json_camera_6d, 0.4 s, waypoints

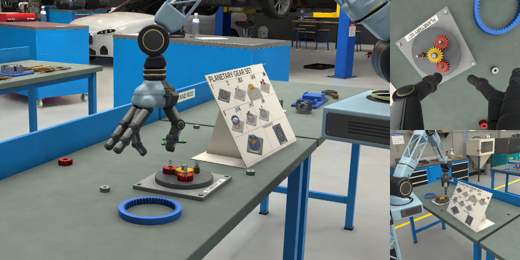R -103 42 1537, 1 99 17, -85 10 -52, 58, tips 0 -42 176, 30 124 158, 0 40 178, -30 122 160. Camera 1351, 3 -97 -22
{"arm": {"position": [-0.103, 0.042, 1.537], "rotation": [0.533, 0.140, -0.834, -0.846, 0.099, -0.524], "gripper": 0.058, "thumb": [0.000, -0.042, 0.176], "index": [0.030, 0.124, 0.158], "middle": [0.000, 0.040, 0.178], "ring": [-0.030, 0.122, 0.160]}}

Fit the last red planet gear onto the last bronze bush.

{"arm": {"position": [-0.245, 0.021, 1.613], "rotation": [0.815, 0.120, -0.567, -0.580, 0.169, -0.797], "gripper": 0.059, "thumb": [0.000, -0.042, 0.176], "index": [0.030, 0.126, 0.156], "middle": [0.000, 0.039, 0.178], "ring": [-0.030, 0.126, 0.156]}}
